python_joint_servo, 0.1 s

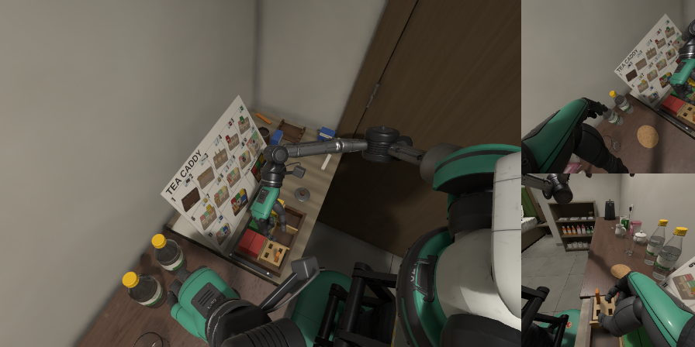R joints 52 39 -53 94 103 -77 -15, 400 -43 132, -56 20 -80, 36 93 -2, 12, tips 15 28 124, 15 67 125, 7 43 74, -9 40 66, -22 39 59. L joints 62 54 -23 127 70 -104 35, 430 205 355, 0 0 -100, -96 27 0, 96, tips 15 12 123, 21 -106 124, 4 -106 125, -13 -107 122, -28 -104 102. Torso joints 283. Base. Camera 346 254 848, 21 -53 -82, -90 -42 4
right.servo_j([0.909, 0.679, -0.925, 1.647, 1.801, -1.349, -0.269])
right.gripper.move(0.012)
right.move_thumb(0.015, 0.028, 0.124)
right.move_index(0.015, 0.067, 0.125)
right.move_middle(0.007, 0.043, 0.074)
right.move_ring(-0.009, 0.040, 0.066)
right.move_little(-0.022, 0.039, 0.059)
left.servo_j([1.079, 0.938, -0.400, 2.208, 1.218, -1.819, 0.604])
left.gripper.move(0.096)
left.move_thumb(0.015, 0.012, 0.123)
left.move_index(0.021, -0.106, 0.124)
left.move_middle(0.004, -0.106, 0.125)
left.move_ring(-0.013, -0.107, 0.122)
left.move_little(-0.028, -0.104, 0.102)
torso.move(0.283)
base.move(0.000, 0.000, 0.000)

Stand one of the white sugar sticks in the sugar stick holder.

right.servo_j([0.853, 0.831, -0.880, 1.785, 1.725, -1.252, -0.242])
right.gripper.move(0.013)
right.move_thumb(0.015, 0.027, 0.124)
right.move_middle(0.006, 0.043, 0.074)
right.move_ring(-0.009, 0.040, 0.067)
